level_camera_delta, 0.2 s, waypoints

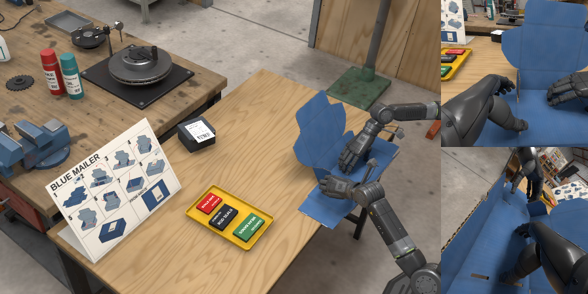R 531 1278 1287, -3 100 -1, -76 -2 -65, 96, tips 15 -10 122, 21 106 124, 4 107 125, -13 107 121, -28 105 102. L 429 1235 1144, 26 76 59, 91 0 -41, 81, tips 15 1 125, 21 -95 125, 4 -95 125, -13 -95 122, -27 -92 108. Base. Camera 2093, 0 68 74, 100 0 0

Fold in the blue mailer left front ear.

R503512501501500497491t499502500m500496502r500501500l500500500 L482499468501509499499t500500499i500501500m500500500r500500500l499496499 B500500500
